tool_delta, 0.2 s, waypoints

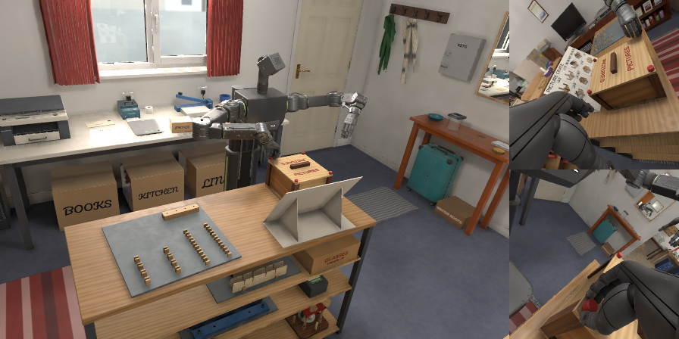R 166 894 1770, 2 100 1, 77 -2 64, 18, tips 12 24 104, 18 54 106, 3 55 105, -11 49 102, -23 50 92. L 582 781 1912, 0 100 0, 48 0 88, 81, tips 13 10 103, 18 -89 104, 3 -90 105, -11 -90 102, -24 -88 86. Base. Camera 1079, 4 48 87, 100 -9 0

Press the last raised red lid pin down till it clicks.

R500500501500500501508t500496500i500506499m500503500r500510500l500508500 L500500500 B500501500
